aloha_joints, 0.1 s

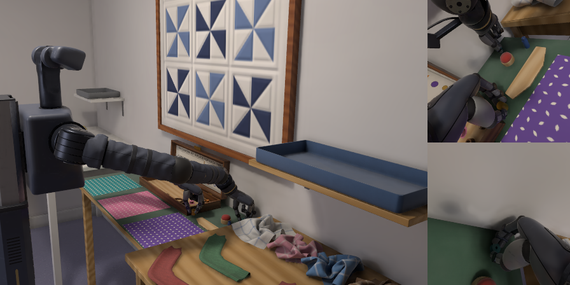R joints 72 21 -94 52 -135 56 -105, 730 -206 16, 1 0 -100, 91 -41 1, 13, tips 15 33 124, 23 61 125, 6 61 125, -10 43 56, -22 42 51. L joints 53 10 -70 83 27 -68 44, 570 -67 35, 0 0 -100, -91 41 0, 10, tips 15 -34 124, 24 -58 126, 7 -60 125, -10 -41 57, -22 -41 52. Torso joints 631. Base. Camera -215 -1473 705, 52 82 -23, 85 -53 1
[0.917, 0.174, -1.225, 1.454, 0.468, -1.182, 0.772, 0.11, 0.015, -0.034, 0.124, 0.024, -0.058, 0.126, 0.007, -0.060, 0.125, -0.010, -0.041, 0.057, -0.022, -0.041, 0.052, 1.263, 0.358, -1.642, 0.912, -2.363, 0.980, -1.831, 0.13, 0.015, 0.033, 0.124, 0.023, 0.061, 0.125, 0.006, 0.061, 0.125, -0.010, 0.043, 0.056, -0.022, 0.042, 0.051, 0.631, 0.000, 0.000, 0.000]

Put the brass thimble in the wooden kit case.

[0.948, 0.185, -1.208, 1.492, 0.501, -1.228, 0.768, 0.00, 0.016, -0.044, 0.121, 0.023, -0.052, 0.124, 0.006, -0.056, 0.124, -0.010, -0.041, 0.057, -0.022, -0.042, 0.051, 1.262, 0.357, -1.643, 0.910, -2.363, 0.980, -1.831, 0.00, 0.016, 0.043, 0.121, 0.022, 0.055, 0.124, 0.006, 0.057, 0.124, -0.010, 0.043, 0.056, -0.021, 0.041, 0.051, 0.631, 0.000, 0.000, 0.000]
